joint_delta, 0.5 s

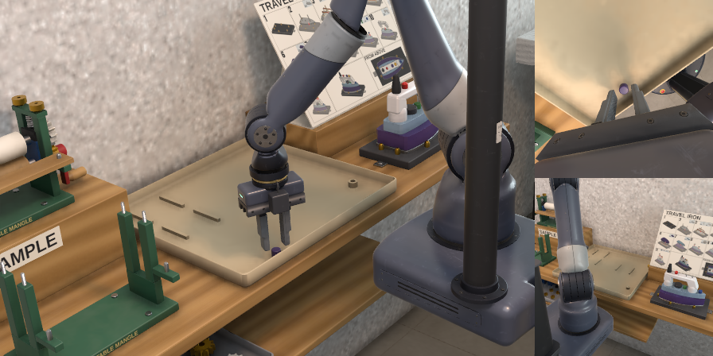R joints -46 31 108 0 41 67, 308 260 37, 0 0 -100, -35 -94 0, 29. Torso joints 512. Base. Camera -758 1189 850, 68 -59 -44, -68 -73 -8

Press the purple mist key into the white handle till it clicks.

R500520503499479498500 B500500500
